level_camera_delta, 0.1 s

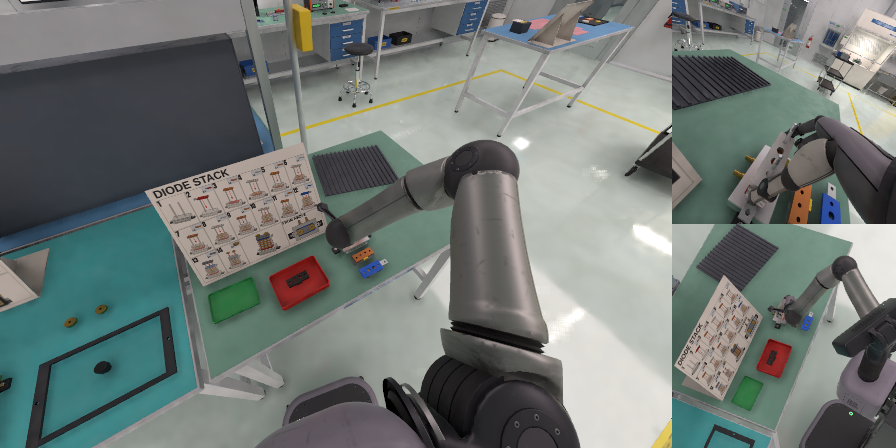R 53 588 444, -21 89 41, 88 -2 48, 56, tips 13 -7 104, 13 85 105, 6 38 53, -9 36 47. Base. Head -18 52. Camera 674, 0 79 61, 100 0 0

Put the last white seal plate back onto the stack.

R500501500500500500498t500499500i500500500m500500500r500500500 B500500500 E500499
